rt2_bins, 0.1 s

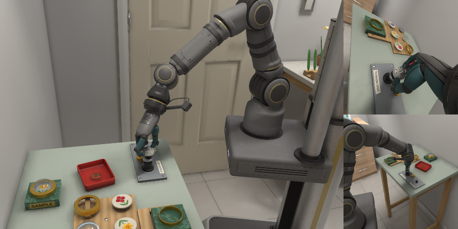R 423 279 878, -3 2 -100, 50 87 0, 17, tips 14 19 90, 14 60 91, 5 37 55. Base. Camera 314 1001 1368, 6 -89 -45, -100 -8 4

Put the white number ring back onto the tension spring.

0 128 128 128 128 128 128 190 128 127 128 128 129 128 128 128 128 128 128 128
